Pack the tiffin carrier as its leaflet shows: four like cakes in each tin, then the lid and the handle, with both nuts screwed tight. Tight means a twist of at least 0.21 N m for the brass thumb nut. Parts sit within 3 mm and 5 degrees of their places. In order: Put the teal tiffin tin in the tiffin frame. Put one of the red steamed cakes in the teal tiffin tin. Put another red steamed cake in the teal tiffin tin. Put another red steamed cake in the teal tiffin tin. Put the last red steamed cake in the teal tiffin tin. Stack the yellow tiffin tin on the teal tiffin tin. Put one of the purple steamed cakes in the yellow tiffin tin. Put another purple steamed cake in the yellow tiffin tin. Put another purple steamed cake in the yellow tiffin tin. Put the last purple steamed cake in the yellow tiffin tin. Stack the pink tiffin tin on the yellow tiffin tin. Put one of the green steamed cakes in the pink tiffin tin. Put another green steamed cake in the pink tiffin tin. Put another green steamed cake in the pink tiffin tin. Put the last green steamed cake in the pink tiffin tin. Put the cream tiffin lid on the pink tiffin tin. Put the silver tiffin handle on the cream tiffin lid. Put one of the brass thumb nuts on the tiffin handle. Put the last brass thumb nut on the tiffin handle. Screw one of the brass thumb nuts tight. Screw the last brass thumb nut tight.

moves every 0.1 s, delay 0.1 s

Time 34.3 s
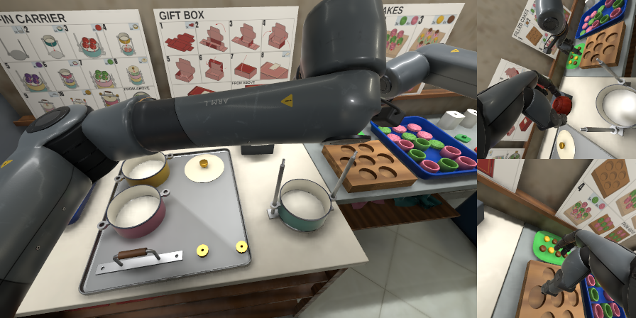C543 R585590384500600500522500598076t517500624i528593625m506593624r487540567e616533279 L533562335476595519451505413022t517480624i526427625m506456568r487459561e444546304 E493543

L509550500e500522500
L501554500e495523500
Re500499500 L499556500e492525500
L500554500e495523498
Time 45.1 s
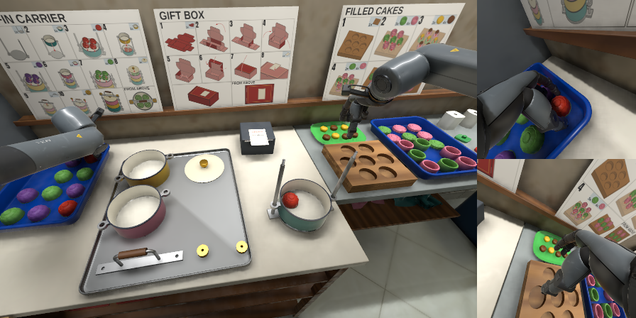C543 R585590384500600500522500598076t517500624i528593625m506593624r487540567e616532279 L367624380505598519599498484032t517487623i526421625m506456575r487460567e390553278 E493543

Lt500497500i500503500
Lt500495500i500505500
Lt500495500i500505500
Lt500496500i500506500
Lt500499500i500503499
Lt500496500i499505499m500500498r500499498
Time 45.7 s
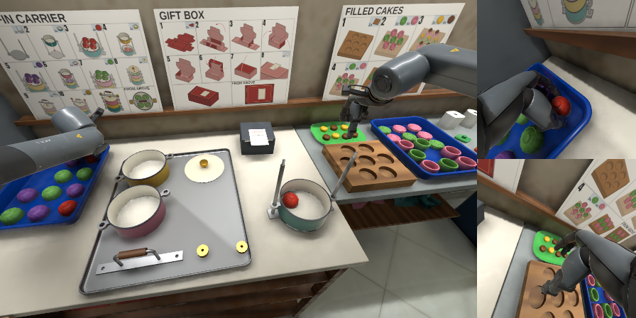C543 R585590384500600500522500598076t517500624i528593625m506593624r487540567e616532279 L367624380505598519599498484026t517483624i526425625m506456575r487460567e390553278 E493543

L500497500m500500497r500500497
L500481500500501500500t501495499i500505499m500500497r500500497
L499463500500502500500t501495499m500500497r500500497
L500451499500503500500m500500497e495476493
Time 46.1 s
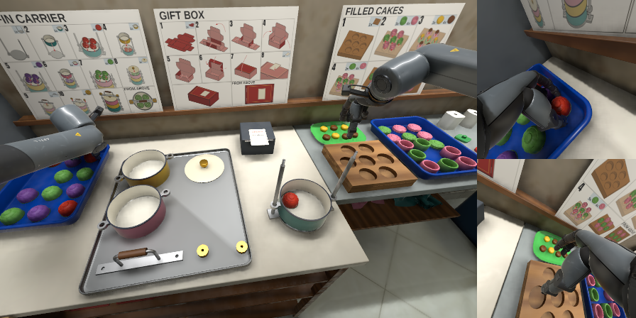C543 R585590384500600500522500598076t517500624i528593625m506593624r487540567e616532279 L367621380505598519599498484025t516483624i526426625m506456572r487460564e390552277 E493543

L500446499500505500500m500500497r500499498
L500445499500506500500
L500445500500506500500
L500446500499505500500
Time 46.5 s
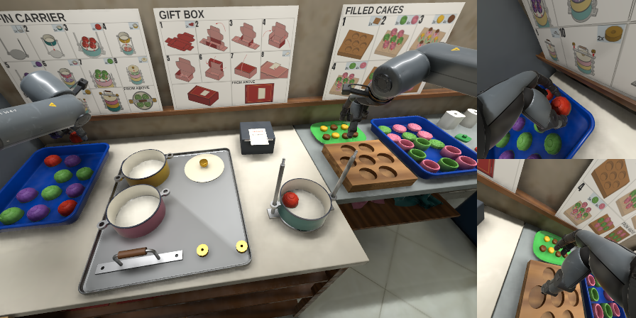C543 R585590384500600500522500598076t517500624i528593625m506593624r487540567e616532279 L367598380506598519597498477024t517482623i526427625m506456568r487459561e387542273 E493543

L501446499499505500500e502480496
L505445498500506500500e501480494
L513450495500508500500e500482493
L529466491500511500500e496486488
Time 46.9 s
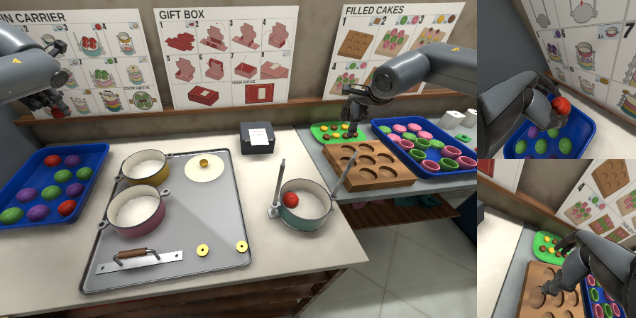C543 R585590384500600500522500598076t517500624i528593625m506593624r487540567e616532279 L368575380508598518595498469024t517482623i526427625m506456568r487459561e388534271 E493543

L543482487500513500500e493491484
L550493485500513500500e493493485
L552498484500513499500
L553500484499513499500
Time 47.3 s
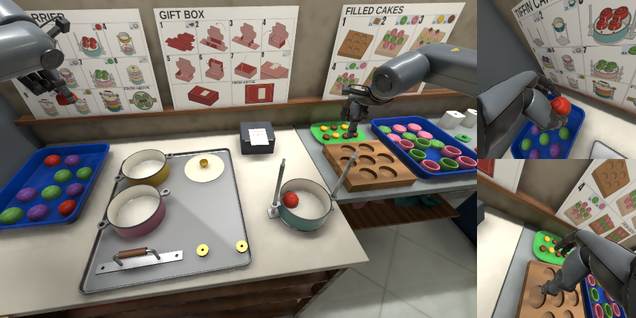C543 R585590384500600500522500598076t517500624i528593625m506593624r487540567e616532279 L385564375511598517588499452024t517482623i526427625m506456568r487459561e385529265 E493543

L553501484499513499500
L552500484500513500500
L552501484500512500500
L553500484499513499500e502495500
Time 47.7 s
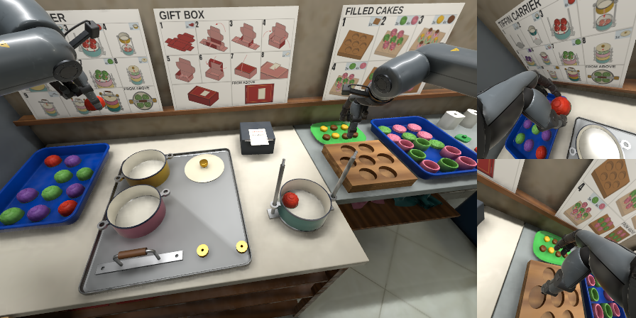C543 R585590384500600500522500598076t517500624i528593625m506593624r487540567e616532279 L407564368514598514577498436024t517482623i526427625m506456568r487459561e383528261 E493543

L553500484499513499500e503494502
L553500484500513499500e504496505
L553501484500513499500e505498508
L551500484499512500500e507496510
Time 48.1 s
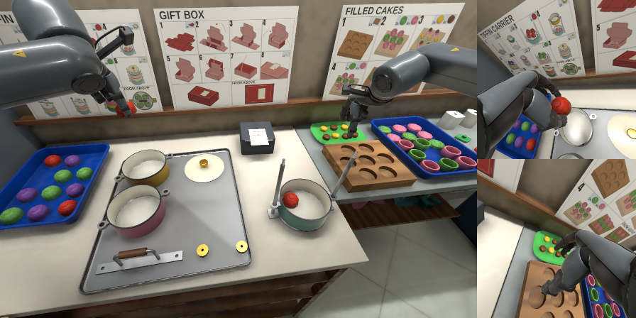C543 R585590384500600500522500598076t517500624i528593625m506593624r487540567e616532279 L431564361517598511563498422024t517482623i526427625m506456568r487459561e385526262 E493543

L548500486499512500500
L530500491500508500500
L510500497
hold
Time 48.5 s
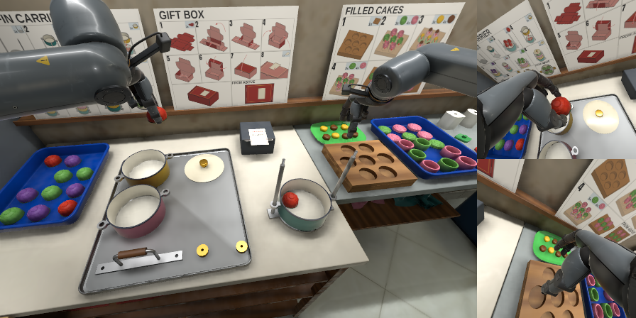C543 R585590384500600500522500598076t517500624i528593625m506593624r487540567e615532279 L450565355518598508550498413024t517482623i526427625m506456568r487459561e387525266 E493543

hold
hold
hold
L522499493500505499500
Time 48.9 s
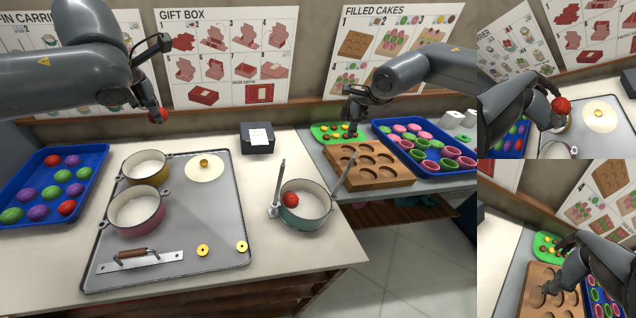C543 R585590384500600500522500598076t517500624i528593625m506593624r487540567e616532279 L450565355518598508550498413024t517482623i526427625m506456568r487459561e388525266 E493543

L544500486500511499500
L553500484500513500500
L553499484500512501500e517494519
L553500484500512500500e519493520
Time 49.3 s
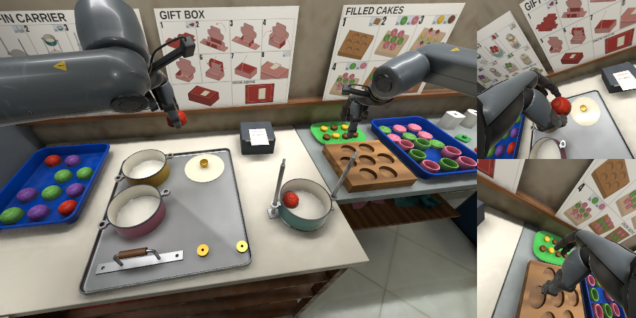C543 R585590384500600500522500598076t517500624i528593625m506593624r487540567e616532279 L465565351520598505538497408023t517481623i526427624m506456568r487459561e391525271 E493543

L552500484500513500500e520495520
L552499484500513500500
L552499484500513499500
L552500484500513499500
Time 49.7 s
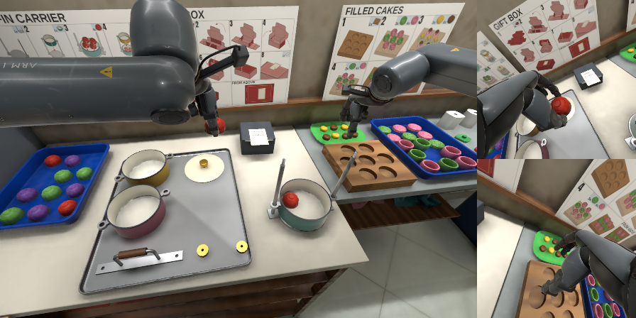C543 R585590384500600500522500598076t517500624i528593625m506593624r487540567e616532279 L488565344519598502520498402023t517481623i526427625m506456568r487459561e400522281 E493543

L552500484500513499500
L552499484500512500500e532495518
L551500484500512500500e534494516
L552500484500513499500e535497515
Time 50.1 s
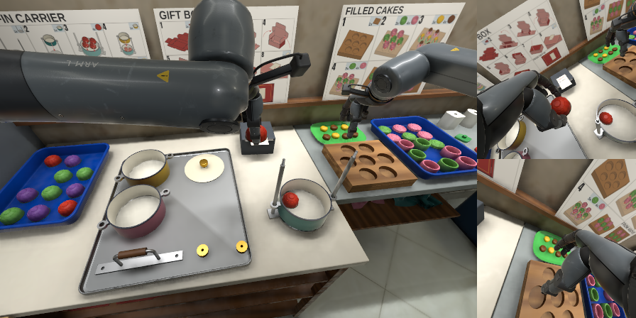C543 R585590384500600500522500598076t517500624i528593625m506593624r487540567e616532279 L511564337520598498501497400023t517481623i526427624m506456568r487459561e413521290 E493543

L553500484500513499500
L552500484500513499500
L551502484500513499500
L545514486500513500500
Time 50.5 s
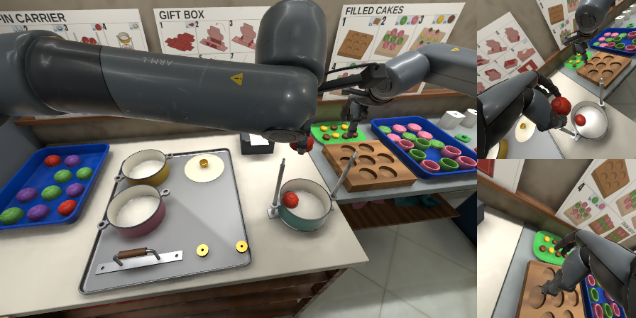C543 R585590384500600500522500598076t517500624i528593625m506593624r487540567e616532279 L534565330519598493482497402023t517481623i526427625m506456568r487459561e429521296 E493543

L536528489500512500500e526512508
L521542494500511499500e513519508
L507551499500509499500e501525508
L500555501500507499500e497527507
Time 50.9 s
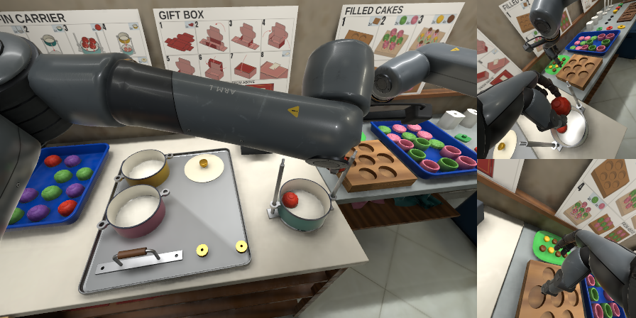C543 R585590384500600500522500598076t517500624i528593625m506593624r487540567e615532279 L550576326517598490464496407023t517481623i526427624m506456568r487459561e441526300 E493543

L499555501500507499500
L499552500501507499500
L500547500501506499500
L499531500
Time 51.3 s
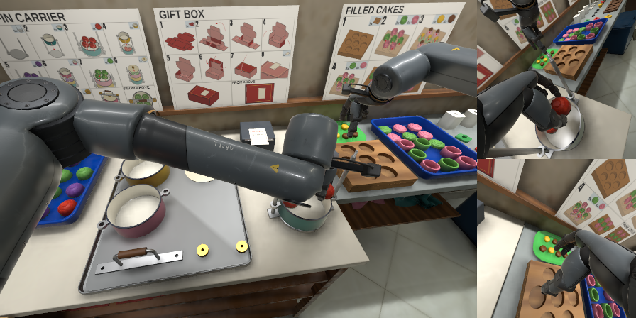C543 R585589384500600500522500598076t517500624i528593625m506593624r487540567e616532279 L551599326516598488454497411023t517481623i526427624m506456568r487459561e440538303 E493543

L499513500
hold
hold
hold
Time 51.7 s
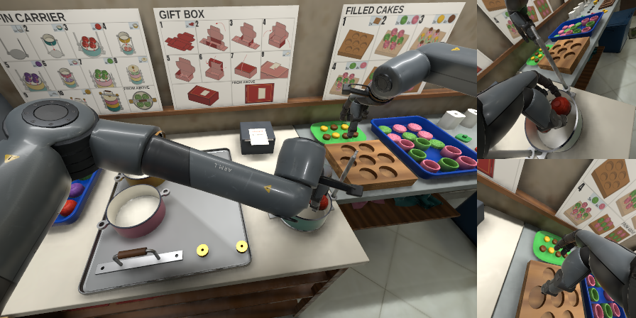C543 R585589384500600500522500598076t517500624i528593625m506593624r487540567e616532279 L550608326516598488451497413023t517481623i526427624m506456568r487459561e440544303 E493543

hold
L501511500500500501500e503502501
Re501502500 L502522499e507508501
L501526499500500501500
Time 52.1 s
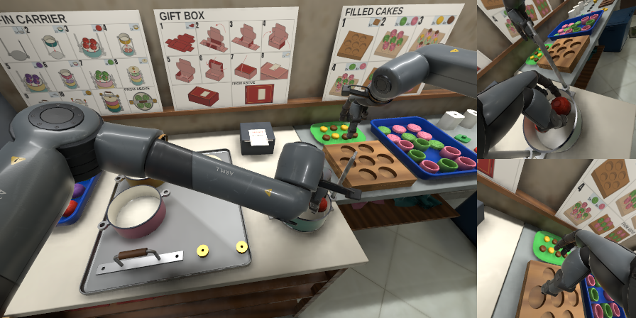C543 R585590384500600500522500598076t517500624i528593625m506593624r487540567e616532279 L551612326516598488451497413023t517481623i526427624m506456568r487459561e441545303 E493543

L500523499
L500516500
L499511500
hold
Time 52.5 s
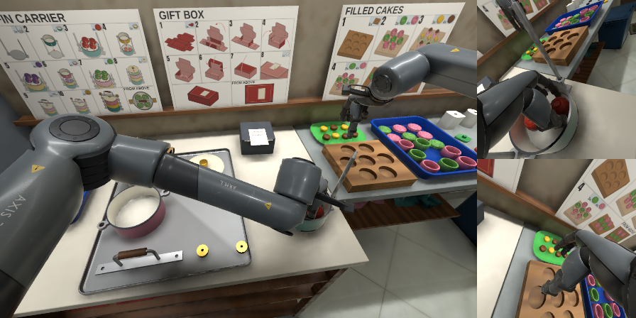C543 R585590384500600500522500598076t517500624i528593625m506593624r487540567e616533279 L551620325515598488451497413023t517481623i526427624m506456568r487459561e443549304 E493543

hold
hold
L500500500t500498500i500502500
Lt499500500i500501500
Lt500501500i500499500
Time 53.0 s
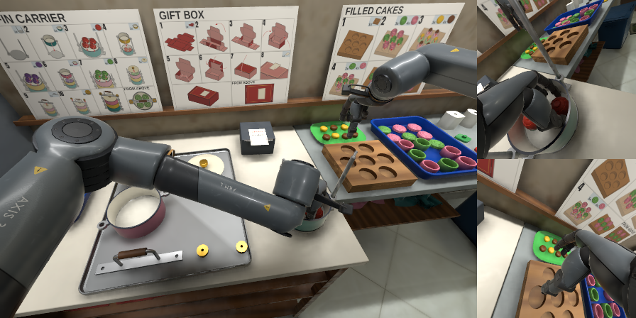C543 R585590384500600500522500598076t517500624i528593625m506593624r487540567e616533279 L551621325515598488451497413024t517482623i526427625m506456568r487459561e443550304 E493543

Lt500502500i500498500
Lt500502500i500497500
Lt500503500i500497500
hold
Lm500500502r500500502
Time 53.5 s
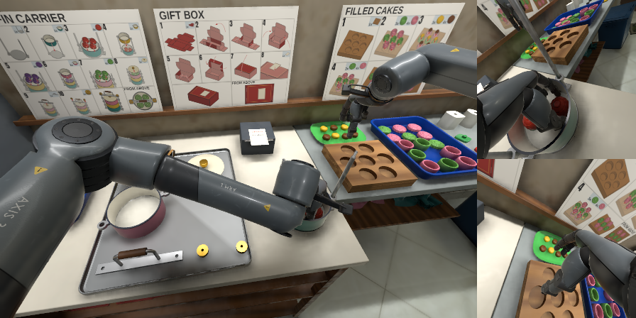C543 R585590384500600500522500598076t517500624i528593625m506593624r487540567e616533279 L551621325515598488451497413029t516485623i526423625m506456568r487459561e443551304 E493543

Li500499500m500500504r500501503
Lm500500503
hold
hold
L500478500i500499500
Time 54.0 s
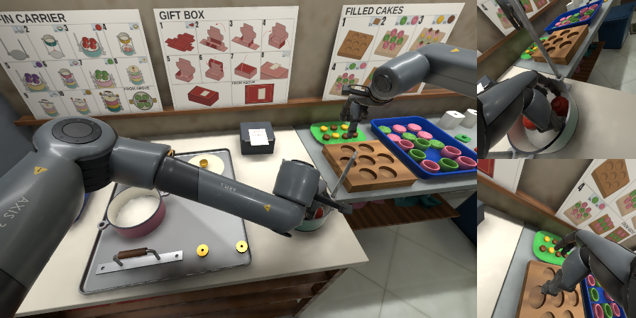C543 R585590384500600500522500598076t517500624i528593625m506593624r487540567e616533279 L551621325515598488451497413030t516486623i526423625m506456571r487460564e443551304 E493543

L500456499e496473499
L500446499502498502500m500500502r500500501e500462497
L500445498503497504500r500500502
L501444499503496505500m500500502
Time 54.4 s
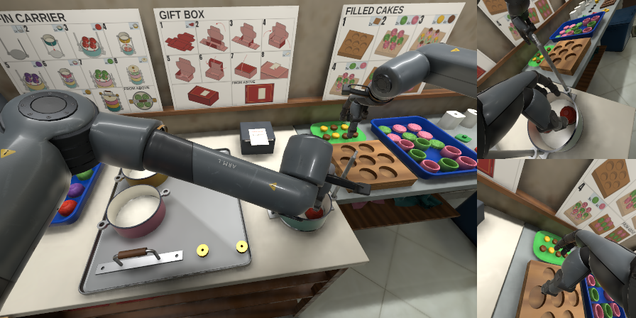C543 R585589384500600500522500598076t517500624i528593625m506593624r487540567e616532279 L551602325514599490453498412030t516486623i526422625m506456572r487460565e442540303 E493543

L501445499502496504500m500500502
L500445499502496504500r500500501e507468492
L498444499503496505500e507466490
L492447499503496505500e502469489
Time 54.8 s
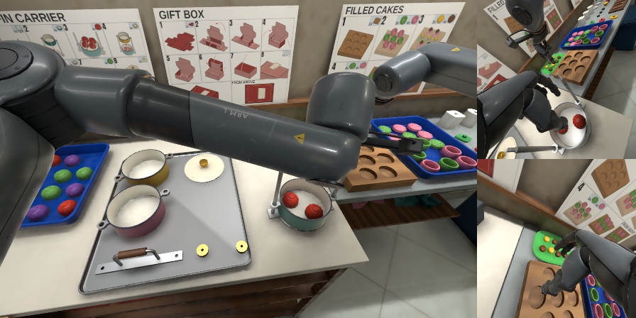C543 R585590384500600500522500598076t517500624i528593625m506593624r487540567e616533279 L551578325508600495459499409030t516486623i526422625m506456575r487460566e444527300 E493543

L482453499503496505500
L466468500503496504500
L452485501502497503500
L444496503501498503500e453498490
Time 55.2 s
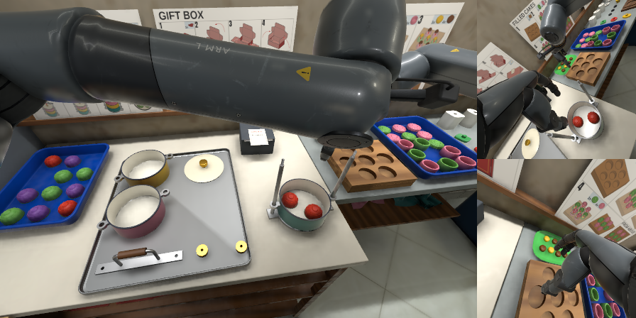C543 R585590384500600500522500598076t517500624i528593625m506593624r487540567e615533279 L537561325502600500465501406030t516486623i526422625m506456575r487460567e435516295 E493543

L444500502501498503500e453500487
L444501502501498503500e452503484
L445501502501498503500e454504480
L445501502501498503500e455504476
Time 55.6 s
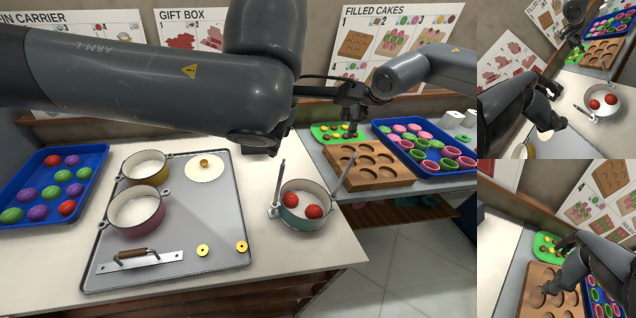C543 R585590384500600500522500598076t517500624i528593625m506593624r487540567e616533279 L516561326499600502467501406030t516486623i526422625m506456575r487460567e419516290 E493543

L444501501501497503500
L444501501501497503500
L444501502500498503500
L444501502500498503500
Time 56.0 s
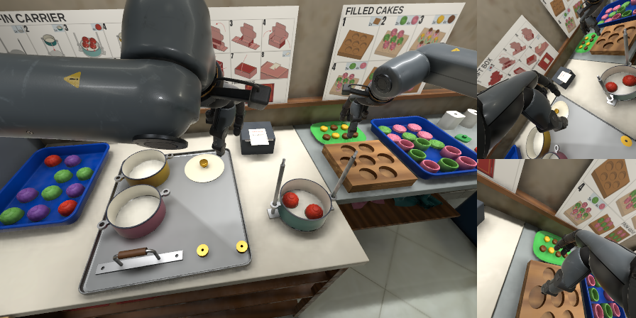C543 R585590384500600500522500598076t517500624i528593625m506593624r487540567e616533279 L492561326495600504470502405030t516486623i526422625m506456575r487460567e400518278 E493543

L444501502501498503500e467505457
L444501501501498503500e471504454
L445500501501498503500e476505454
L445500502501497503500e480510456
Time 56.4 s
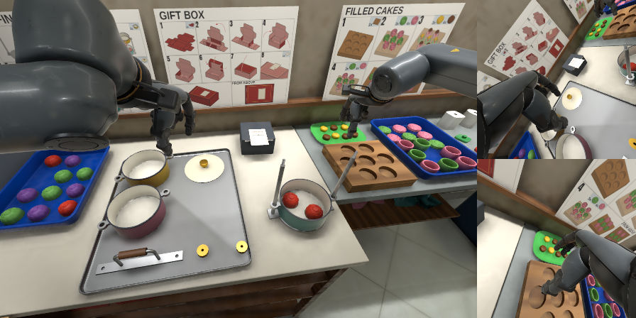C543 R585590384500600500522500598076t517500624i528593625m506593624r487540567e616533279 L464561327491599505473503404030t516486623i526422625m506456575r487460567e383522254 E493543

L445500502501497503500e484514459
L445500502501498503500
L445500501500498503500
L445500501501497503500
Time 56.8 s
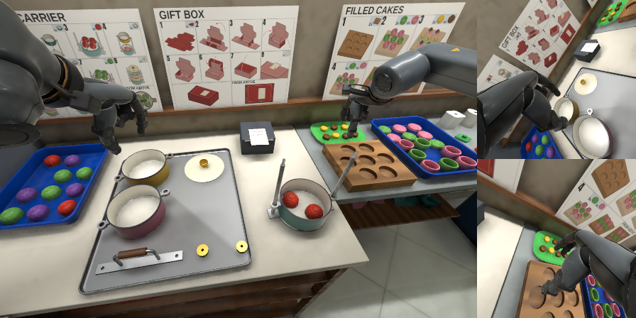C543 R585590384500600500522500598076t517500624i528593625m506593624r487540567e616532279 L443561327488599506476503403030t516486623i526422625m506456575r487460567e378526240 E493543

L446500501501497503500
L446500501501498503500
L445500502501498503500
L445500502500498503500
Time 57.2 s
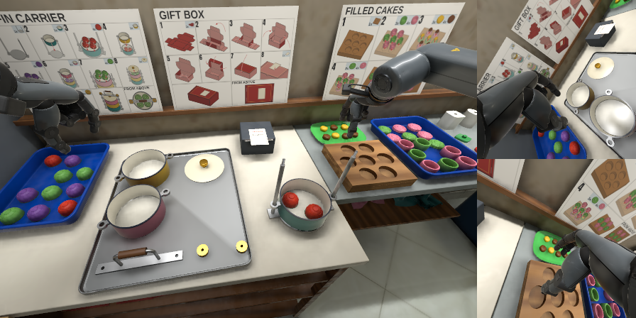C543 R585590384500600500522500598076t517500624i528593625m506593624r487540567e616532279 L419561328484598507479504402030t516486623i526422625m506456575r487460567e378525223 E493543

L445500501500498503500
L446500501501497503500
L446501501
L450511501501498502500
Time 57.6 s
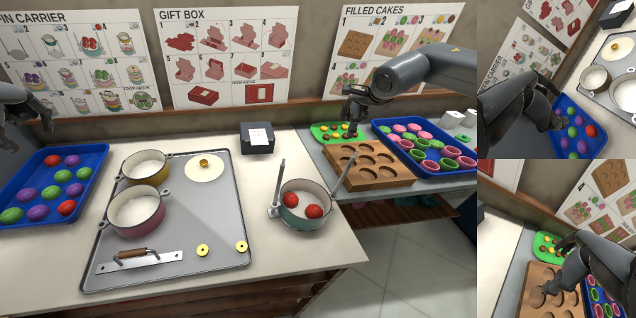C543 R585590384500600500522500598076t517500624i528593625m506593624r487540567e616532279 L394561328480598507482504402030t516486623i526422625m506456575r487460567e380525214 E493543

L456523502501498503500
L472538501
L489549501
L498555500
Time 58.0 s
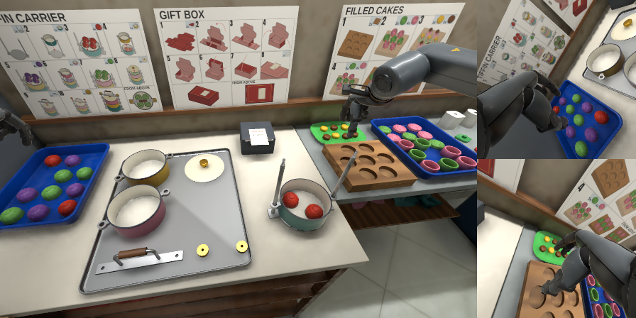C543 R585590384500600500522500598076t517500624i528593625m506593624r487540567e616532279 L378574328477597508484504401030t516486623i526422625m506456575r487460567e381524211 E493543

L501555500
L501556500
L500555501
L500555501501500500500
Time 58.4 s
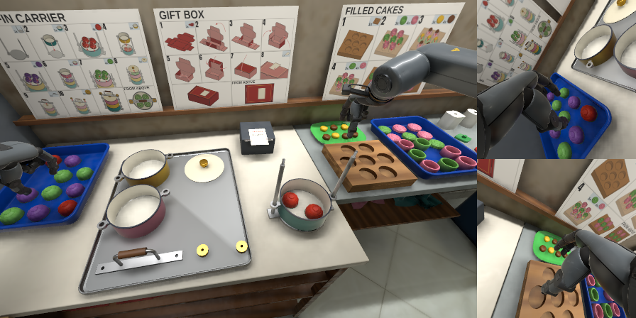C543 R585590384500600500522500598076t517500624i528593625m506593624r487540567e616532279 L378598328477597507484504401030t516486623i526422625m506456575r487460567e380525215 E493543

L501552500
L501533499
hold
hold
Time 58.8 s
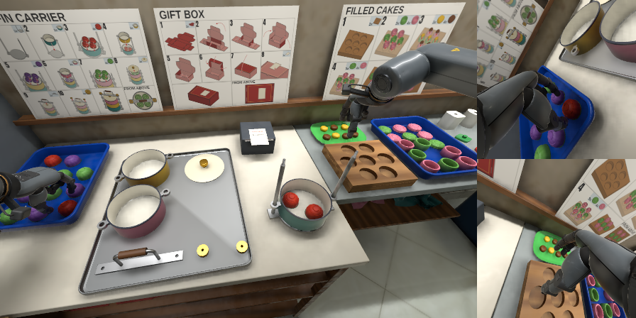C543 R585590384500600500522500598076t517500624i528593625m506593624r487540567e616532278 L378615328477597508484504401030t516486623i526422625m506456575r487460567e377530220 E493543

hold
L500509500t500501500i500499500
L500518500
L500519501
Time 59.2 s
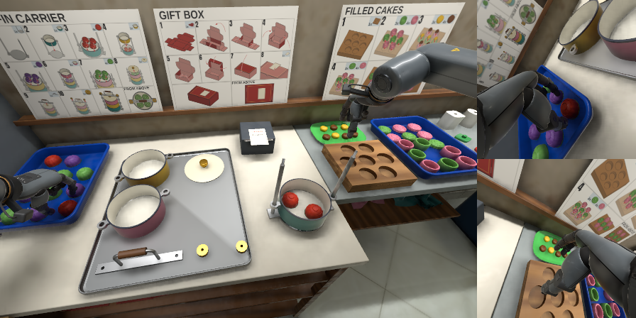C543 R585590384500600500522500598076t517500624i528593625m506593624r487540567e616532279 L378618328477597508484504401031t516486623i526421625m506456575r487460567e377530221 E493543

L500515500
L500508500t501501500
hold
L500500500
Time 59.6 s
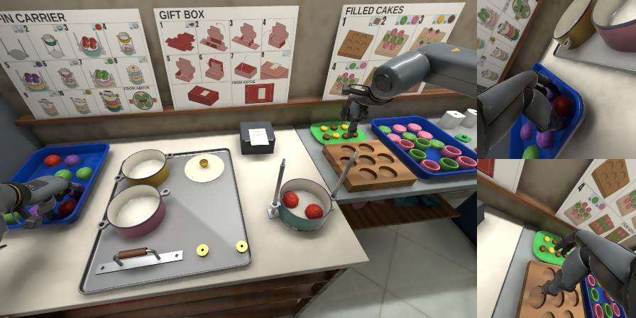C543 R585590384500600500522500598076t517500624i528593625m506593624r487540567e616532279 L378623328477597508484505401032t517487623i526421625m506456575r487460567e376533224 E493543

hold
Lt500497500i500502500
Lt500495500i500505500
Lt500495500
Lt500496500i500504500
Lt500499500i500501500
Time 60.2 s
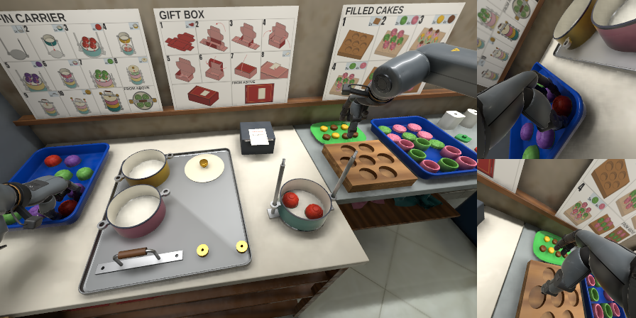C543 R585590384500600500522500598076t517500624i528593625m506593624r487540567e616532279 L378623328477597508484505401027t517483623i526425625m506456575r487460567e376533224 E493543

Lt500497500i500504500m500500498r500500498
L500497500m500500497r500500497
L500481500t500495500i499505500m500500497r500500497
L500463500i500505499m500500497r500500497
L500451499t501494499m500500497
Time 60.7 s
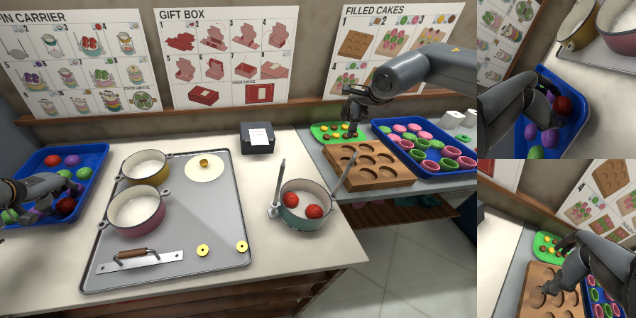C543 R585590384500600500522500598076t517500624i528593625m506593624r487540567e616532278 L378618329477597508484505401025t517483624i526426625m506456572r487460563e377531222 E493543

L500447499i500505499m500500497r500499498e507489482
L500446499r500499498e506493483
L502446500
L505447500
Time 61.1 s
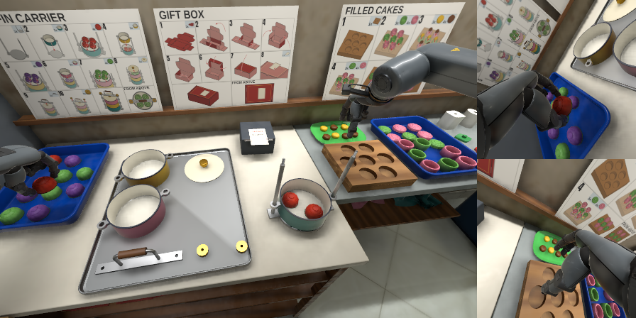C543 R585590384500600500522500598076t517500624i528593625m506593624r487540567e616533279 L378595328477597509484505401024t517482623i526427625m506456568r487459561e379526215 E493543

L511449501499501500500
L525463504499507500500
L538479507500514500500
L547491509500517500500
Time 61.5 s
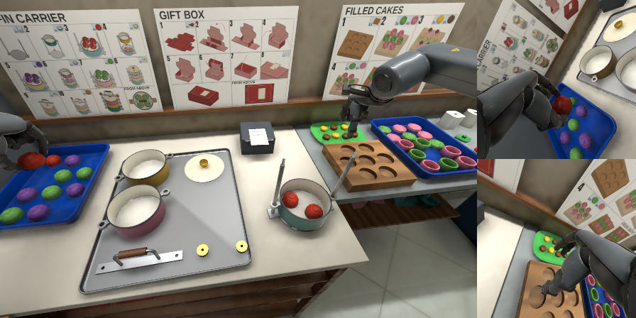C543 R585590384500600500522500598076t517500624i528593625m506593624r487540567e616532279 L386576330478597510477505403023t517481623i526427625m506456568r487459560e380525213 E493543

L551497509500517500500
L553500509500517500500
L553500509500517500500
L554500509500518500500
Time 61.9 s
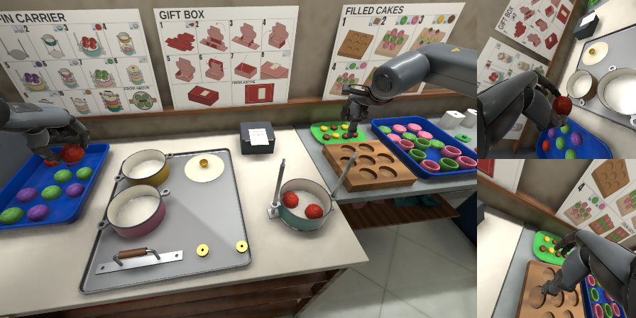C543 R585590384500600500522500598076t517500624i528593625m506593624r487540567e616532279 L409575334480597515452504412023t517481623i526427625m506456568r487459560e378526219 E493543

L553500509500517499500
L552500509500517499500
L553499509500517500500e501502537
L553499509500517500500e503502538
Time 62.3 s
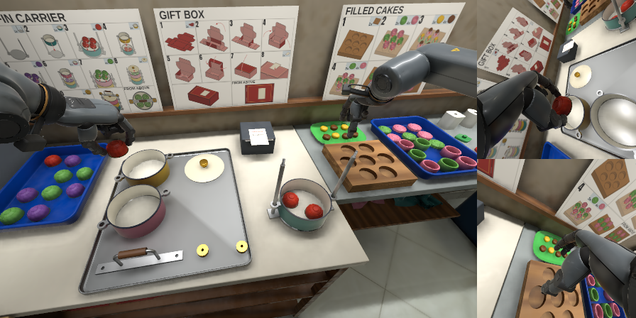C543 R585590384500600500522500598076t517500624i528593625m506593624r487540567e616532279 L432575338485597520431504428023t517481623i526427625m506456568r487459560e377529233 E493543

L554499508501518499500
L553501507500518499500
L553500506500517499500
L553500503500517500500
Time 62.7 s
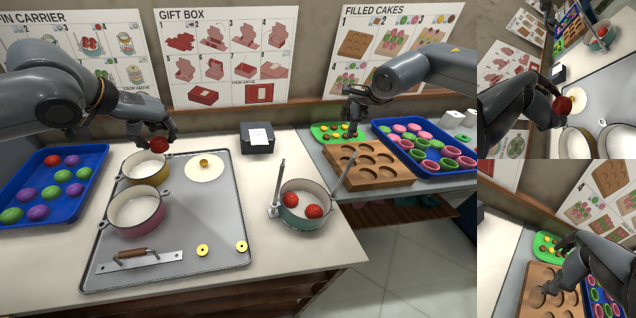C543 R585590384500600500522500598076t517500624i528593625m506593624r487540567e616532279 L456575342491597523414504448023t517481623i526427625m506456568r487459560e379530251 E493543

L554499501501518500500e517503539
L554499500501517499500e520502537
L554500498500517499500e523504537
L553500496500517500500e526505536
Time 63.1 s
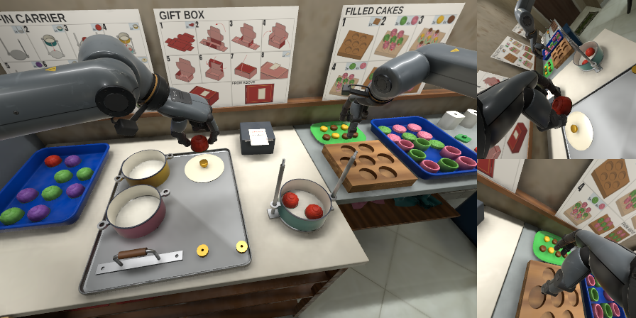C543 R585590384500600500522500598076t517500624i528593625m506593624r487540567e616532279 L480575343498597524404505473023t517481623i526427625m506456568r487459560e386532269 E493543

L553499496500517500500e529505535
L554500495500517499500e533505534
L553499495500517499500e535505531
L553500495500517499500e538505529
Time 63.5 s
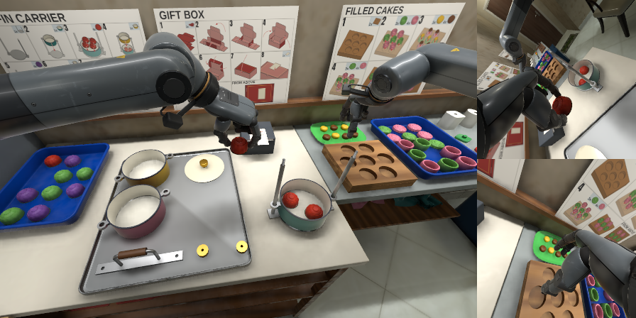C543 R585590384500600500522500598076t517500624i528593625m506593624r487540567e616532279 L503575341504597524400505498023t517481623i526427625m506456568r487459560e399534285 E493543

L554500495501517499500
L554500495501518500500
L552500496500517500500
L552500496500517499500e551506517
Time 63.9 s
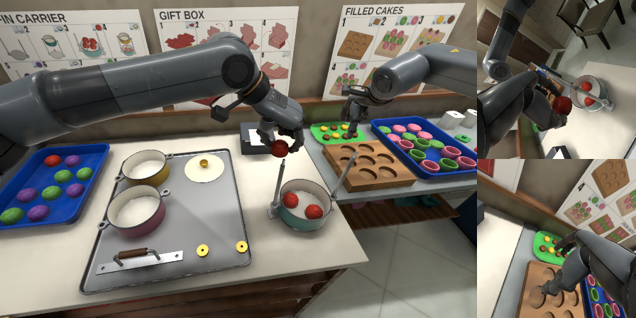C543 R585590384500600500522500598076t517500624i528593625m506593624r487540567e616533279 L527575340510597522403505525023t517481623i526427625m506456568r487459560e418537297 E493543

L550504496500517499500e551507512
L542516496501514500500e545510508
L532531497501510500500
L517543499
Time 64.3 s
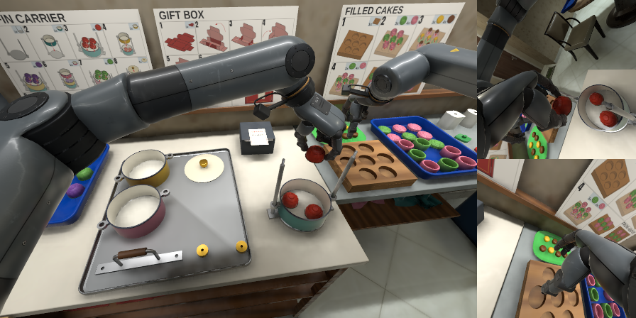C543 R585590384500600500522500598076t517500624i528593625m506593624r487540567e616532279 L549582338515597519412505548023t517481623i526427625m506456568r487459560e443543303 E493543

L505551500500501499500
L499552500e497525500
L498548500e500521500
L499531500e501512500
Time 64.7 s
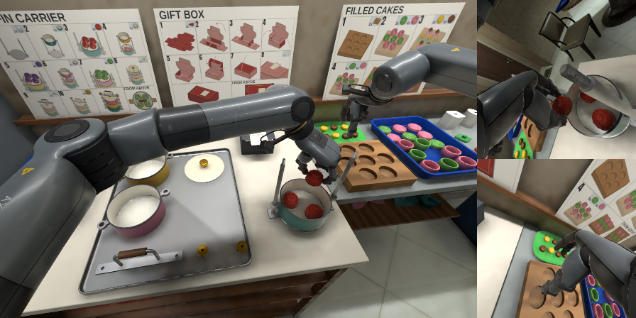C543 R585590384500600500522500598076t517500624i528593625m506593624r487540567e616532279 L550602338516597518413505549023t517481623i526427625m506456568r487459560e445551304 E493543

L500513499
hold
hold
hold
